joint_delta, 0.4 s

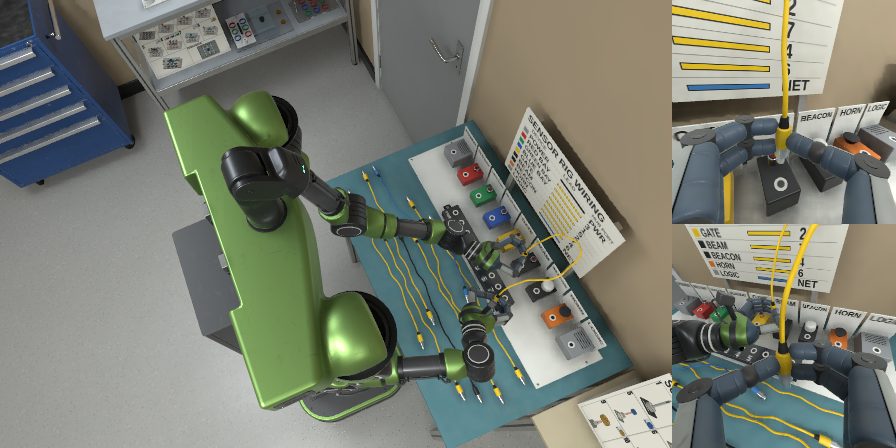R joints 21 -17 116 66 -91 29, 484 -178 1067, 79 32 -51, 39 -92 2, 7, tips 0 -12 126, 12 13 129, -12 12 129. L joints -22 14 51 111 -44 -30, 652 -90 983, 92 -38 -9, -38 -92 -2, 7, tips 0 10 125, 12 -14 130, -12 -13 130. Torso joints 796. Base. Camera 85 -379 2434, 6 40 -92, 92 -39 -11

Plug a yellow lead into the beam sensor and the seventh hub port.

R499502495504503492493t500514492i500486492m500487493 L498522463520499474493t500489494i500514491m500513493
